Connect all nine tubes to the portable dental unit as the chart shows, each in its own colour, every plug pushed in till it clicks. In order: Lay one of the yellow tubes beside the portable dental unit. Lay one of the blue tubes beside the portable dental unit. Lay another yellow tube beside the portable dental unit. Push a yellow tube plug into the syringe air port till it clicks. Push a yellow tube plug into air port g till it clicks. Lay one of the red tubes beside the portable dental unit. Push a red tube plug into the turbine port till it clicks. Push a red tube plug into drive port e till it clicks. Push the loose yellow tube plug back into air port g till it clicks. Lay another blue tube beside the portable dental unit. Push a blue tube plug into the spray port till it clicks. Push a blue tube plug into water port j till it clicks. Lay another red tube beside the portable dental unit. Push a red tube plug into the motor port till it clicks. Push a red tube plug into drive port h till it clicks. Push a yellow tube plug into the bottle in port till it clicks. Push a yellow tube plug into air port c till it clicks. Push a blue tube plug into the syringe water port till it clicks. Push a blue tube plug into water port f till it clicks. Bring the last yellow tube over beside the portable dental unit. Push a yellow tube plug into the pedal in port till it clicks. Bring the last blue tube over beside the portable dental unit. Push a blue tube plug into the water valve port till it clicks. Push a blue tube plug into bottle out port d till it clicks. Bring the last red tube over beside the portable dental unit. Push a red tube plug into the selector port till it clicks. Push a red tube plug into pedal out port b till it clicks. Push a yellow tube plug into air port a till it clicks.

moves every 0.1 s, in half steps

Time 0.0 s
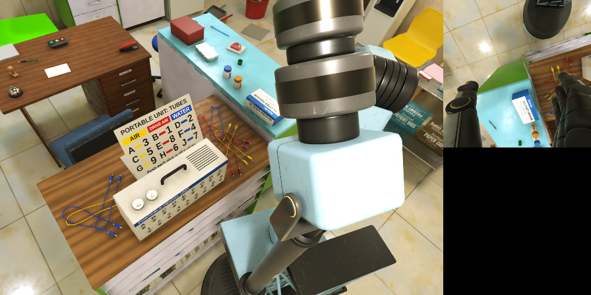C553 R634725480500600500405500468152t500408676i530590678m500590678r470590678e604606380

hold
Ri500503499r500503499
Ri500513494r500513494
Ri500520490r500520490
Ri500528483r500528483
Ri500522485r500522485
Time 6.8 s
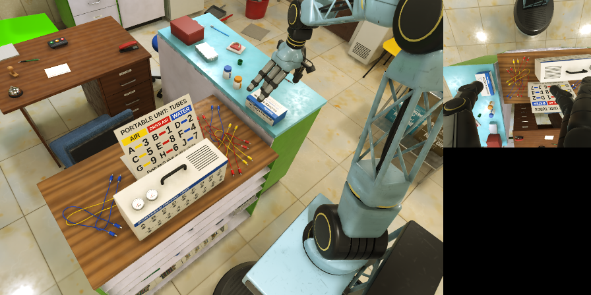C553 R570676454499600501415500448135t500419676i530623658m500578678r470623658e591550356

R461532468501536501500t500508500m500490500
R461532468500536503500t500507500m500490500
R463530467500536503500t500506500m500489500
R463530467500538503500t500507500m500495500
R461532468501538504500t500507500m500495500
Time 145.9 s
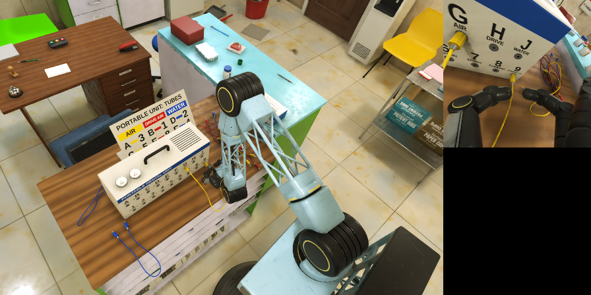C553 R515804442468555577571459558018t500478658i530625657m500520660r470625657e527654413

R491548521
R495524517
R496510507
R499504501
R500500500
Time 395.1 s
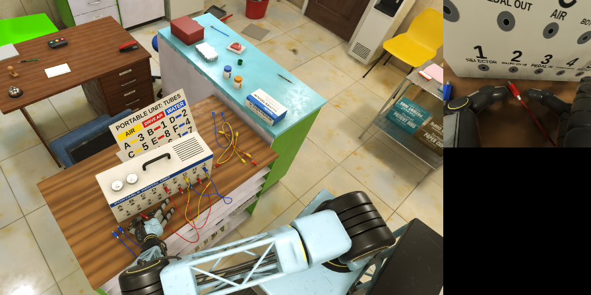C553 R440822383469554579588485544031t500472657i530622659m500526660r470623659e475681281

Rt500505501m500495500
hold
Rm500495500
Rt500504500m500495500
Rm500495500
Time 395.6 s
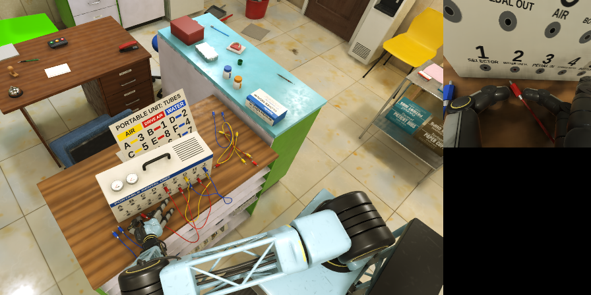C553 R440822382469554578588486545020t500475658i530621660m500519660r470623659e475681281

Rt500504500m500495500
Rt500505499m500495500
Rm500495500
Rt500505499m500495500
Rt500505500m500501500
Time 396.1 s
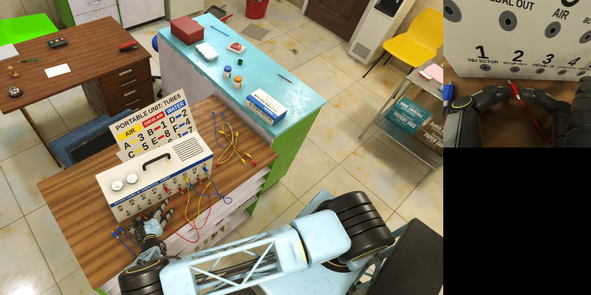C553 R440822382469554578588486544012t500478658i530621660m500513660r470623659e475681281

Rt500503498m500496497r500501499
Ri500501499r500499500
Rt500503498i500500499m500494498r500499501
Ri500499500m500497500r500499501
Rt500504499m500497500
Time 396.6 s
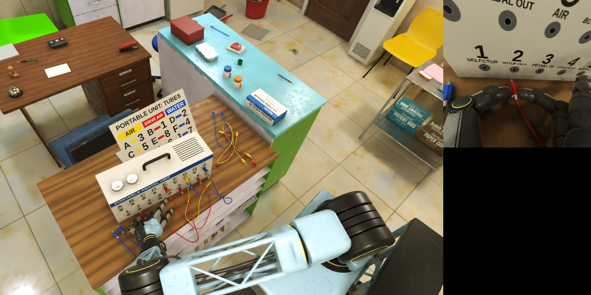C553 R440822382470554579588485544008t500479657i530617664m500511659r470621660e475681281

Rt500505499i500502498m500496499r500498501
R506506500i500503497m500495498r500497502
R513496490t500506498i500503497
R521480478t500507498i500503497m500493497r500493505
R519458474t500507497i500504497m500492496r500493505
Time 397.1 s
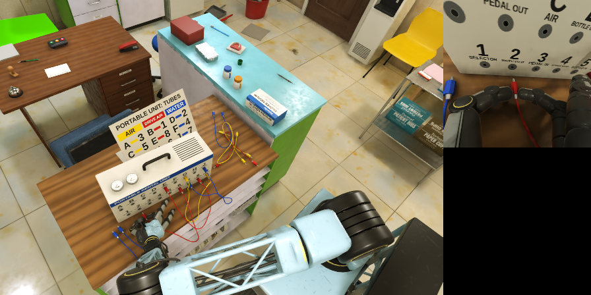C553 R443819379470554579588484545007t500481658i530613667m500511660r470616664e475679279

R515442476t500507497i500504497m500490495r500493505e504446467
R510426484t500508496i500502499m500489494r500493505e502430472
R507410490i500499500m500488494r500493505e502414477
R506400494m500487493r500494504
R506398494t500509495i500498501r500495503e508406483
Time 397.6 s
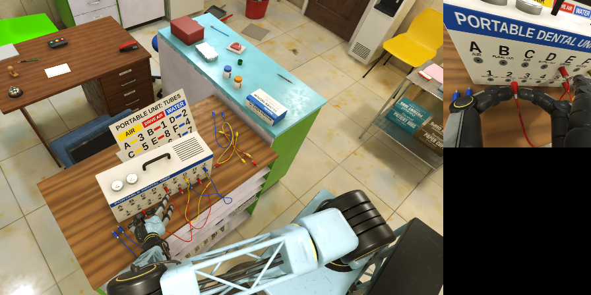C553 R445796375470554579588484545007t500481658i530613666m500511660r470606670e476658272

R514404500499500501500i500494504m500486492e511408486
R524410507497500503500t500510495i500492505e510412501
R544442523493500507500t500510494i500494504m500485491e498430534
R564476540489500512500t500511494i500496502m500484490e486458567
R579496551486498514500i500497501m500483490
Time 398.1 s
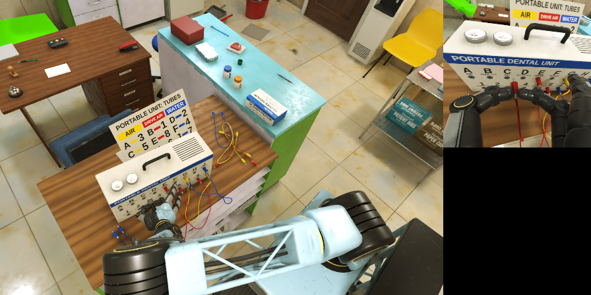C553 R456780381465557575588493547006t500481659i530605671m500511660r470604672e476637278

R584500554485498516500t500512493i500497501m500483489r500498501
R589502555483496517500i500498501m500482489e478494626
R590504556483496517500t500513492i500498501r500498501e483506628
R590504556483496517500m500481488r500498501e488516636
R592504558483496517500t500514492i500498501r500498501e494526639
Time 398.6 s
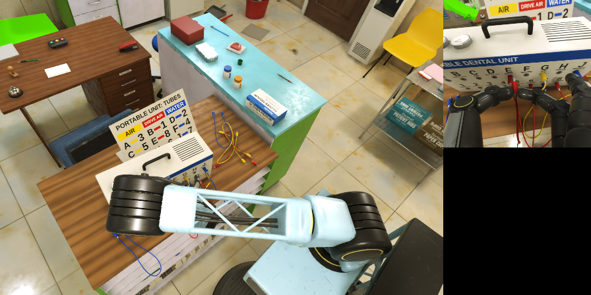C553 R480780396454560565586513548006t500481659i530601673m500510660r470602673e471636312

R592504558482496516500t500514491i500498501m500480487r500497501e503534639
R592504558482496516500e510538640
R589508558482498516500t500515491i500497502m500478486r500497501e518548637
R586518558482498516500e525560635
R562540551488496513500t500516490i500497502m500477485r500498501e525574613
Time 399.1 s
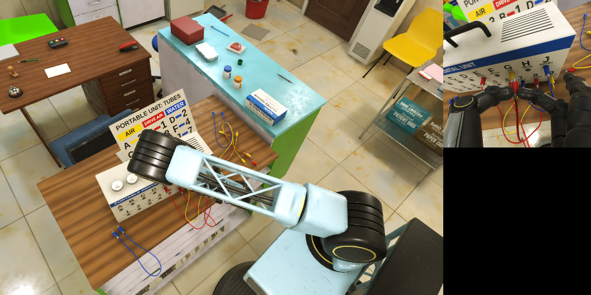C553 R503783411444562555582533546006t500481659i530598675m500510660r470598674e474647348

R526570539493498507500i500497501m500477484r500498502e515582568
R498568531t500515491i500497501m500480487r500497502e509568531
R484542529t500516490m500478485
R488518524m500477484
R495506514
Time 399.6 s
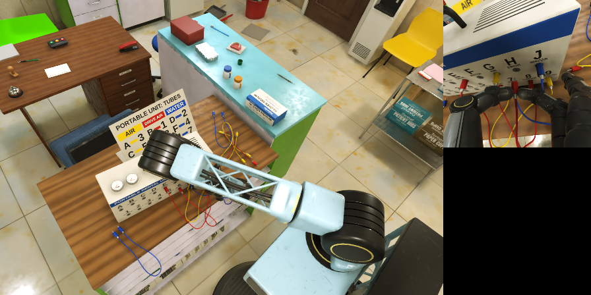C553 R502795419442562553581536546006t500481659i530595676m500510660r470595676e477660359

R499502504t500516491i500499501m500478486r500499500
Rt500513493i500497502m500483490r500497501
R499500501t500510495i500496502m500488494r500496501
Ri500498501m500487493r500499501
R500500500500498500500i500500499r500501500
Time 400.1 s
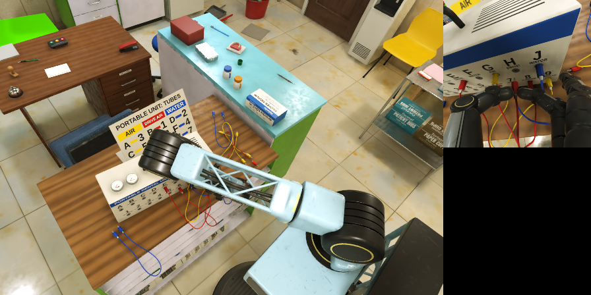C553 R502795419443562553581536546006t500481659i530592678m500511661r470593677e477660359

Ri500502499
R499500507501502501500
R496496516503504503500
R495496517504504501500t500510494m500485492r500501499
R497498511t500512493m500483490e499502496
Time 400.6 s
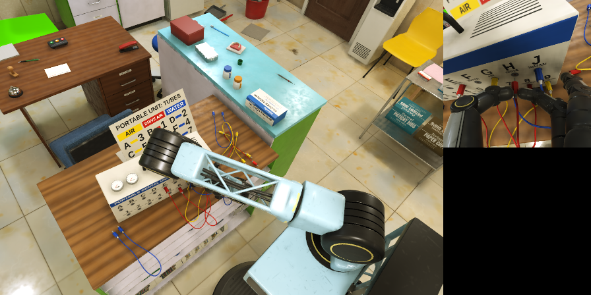C553 R501795421443561556582536545006t500481659i530594677m500511661r470594677e477660360

Rt500513492m500481488e497502494
R499500504500500500500t500515491m500479486
Rt500516490m500476485
Rt500518489m500474483
hold
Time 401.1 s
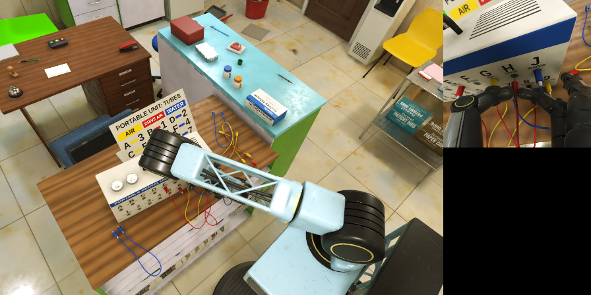C553 R501795422444561556582536544006t500481660i530594677m500510661r470594676e477660359

R499500501500500500500m500474482
R496498504499502499500
R497498506499504499500
hold
R497500503
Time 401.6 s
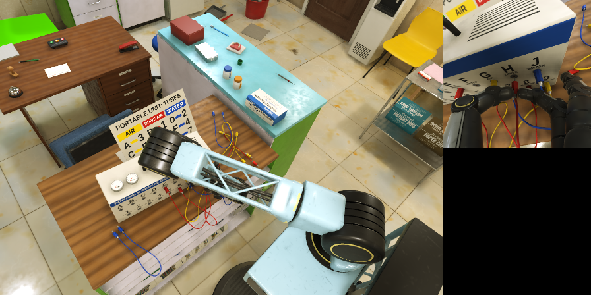C553 R501795422445561557584535542006t500481660i530594677m500510661r470594676e477658359

hold
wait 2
R499498504500498500500
R499498504500496500500
R497498506
R495498509
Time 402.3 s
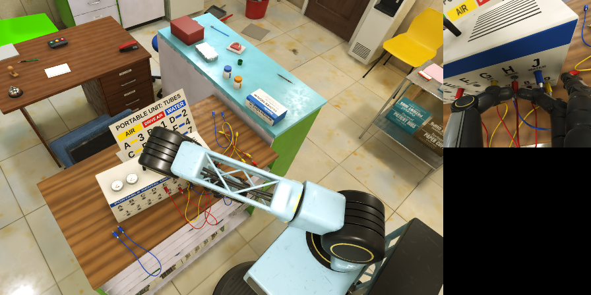C553 R500795423445561556583535543006t500481660i530594677m500510661r470594676e477658359

R493498510
R495500511
R495500511
R493500513e507490518
Re507492518
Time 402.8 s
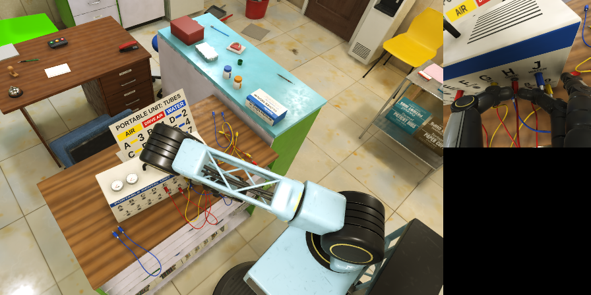C553 R500794424445561556583535543006t500481660i530594677m500510661r470594676e478657361

hold
R495500509
hold
hold
R497500506
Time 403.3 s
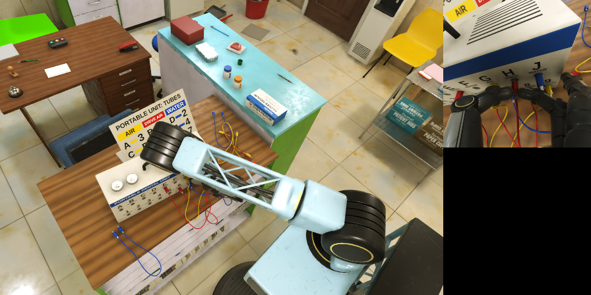C553 R500794424445562556583535543006t500481660i530594677m500510661r470594676e478656362

R500500503i500501500r500501500
Rt500514491i500508496m500481487r500508496
Rt500506496i500517491m500495495r500520489
Rt500500498i500527482m500505499r500523486
R499500501t500499498m500507499r500520487
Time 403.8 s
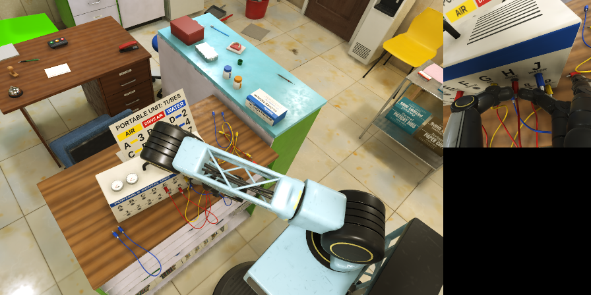C553 R500794424445561557583535543007t500482659i530615665m500512660r470615665e478656362

Ri500513489m500507499r500513490
R500500503i500506495m500507500
Rm500506501
hold
R506500494501496501500m500505502
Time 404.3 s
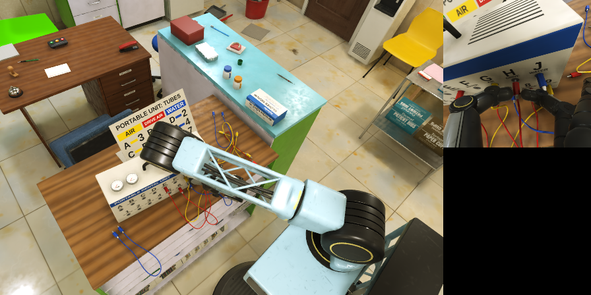C553 R499794424444561556583536543013t500481658i530625657m500517659r470624657e478656362

R510500487504492504500
R511504486504492504500m500504502
R508510486503492503500
R503516489m500503502
R497518494m500502501e498524493
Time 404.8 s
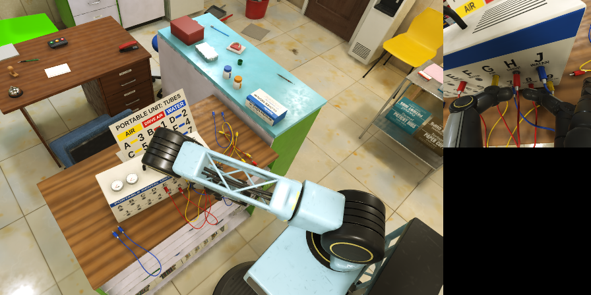C553 R501797420440558555580536549016t500481658i530625657m500520661r470624657e478662362

R496512499m500500501e498516493
Re499502499
Rm500499500
Rt500501500m500498499
Rt500504500m500494499
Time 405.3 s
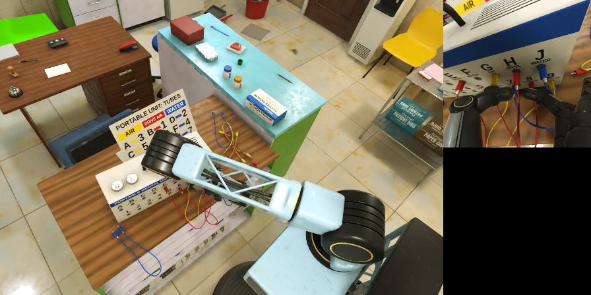C553 R500798420440558555580536549015t500481658i530625657m500519661r470624657e478664361

Rt500503499i500498502m500493497r500498501
R500500500t500500501i500499500m500498499r500500499
Rt500499500i500500499m500499500r500501499
Rt500504498i500497502m500492497r500498502
Rt500501500i500502499m500500501r500501500
